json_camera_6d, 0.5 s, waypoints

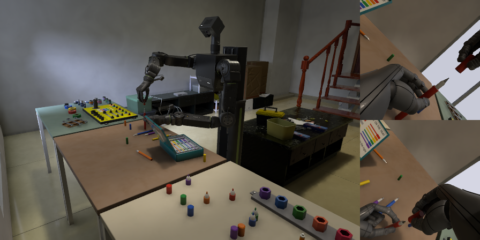R -213 -113 1427, 1 95 32, -66 24 -71, 5, tips 12 30 104, 20 47 105, 5 46 105, -8 36 49, -18 34 44. L -207 -14 1453, -92 -12 37, 39 -28 88, 7, tips 13 -29 104, 20 -48 106, 6 -49 105, -9 -36 47, -18 -35 42. Base. Camera 517, 0 -95 -31
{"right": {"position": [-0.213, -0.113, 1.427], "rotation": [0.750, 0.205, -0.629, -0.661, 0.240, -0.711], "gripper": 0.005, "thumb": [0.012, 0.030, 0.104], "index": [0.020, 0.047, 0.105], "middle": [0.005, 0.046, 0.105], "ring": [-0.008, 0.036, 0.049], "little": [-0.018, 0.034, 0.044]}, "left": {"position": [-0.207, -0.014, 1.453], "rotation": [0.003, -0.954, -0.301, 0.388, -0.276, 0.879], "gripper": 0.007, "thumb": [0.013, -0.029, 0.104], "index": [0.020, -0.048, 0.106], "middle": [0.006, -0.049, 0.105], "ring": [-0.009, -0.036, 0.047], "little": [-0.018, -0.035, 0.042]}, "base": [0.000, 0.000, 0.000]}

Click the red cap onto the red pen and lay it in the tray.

{"right": {"position": [-0.212, -0.107, 1.429], "rotation": [0.756, 0.202, -0.623, -0.655, 0.238, -0.718], "gripper": 0.000, "thumb": [0.013, 0.037, 0.102], "index": [0.019, 0.043, 0.103], "middle": [0.005, 0.044, 0.104], "ring": [-0.009, 0.036, 0.049], "little": [-0.018, 0.034, 0.044]}, "left": {"position": [-0.207, -0.014, 1.453], "rotation": [0.003, -0.954, -0.301, 0.387, -0.276, 0.880], "gripper": 0.000, "thumb": [0.015, -0.044, 0.099], "index": [0.019, -0.042, 0.103], "middle": [0.005, -0.044, 0.102], "ring": [-0.009, -0.036, 0.047], "little": [-0.018, -0.035, 0.042]}, "base": [0.000, 0.000, 0.000]}
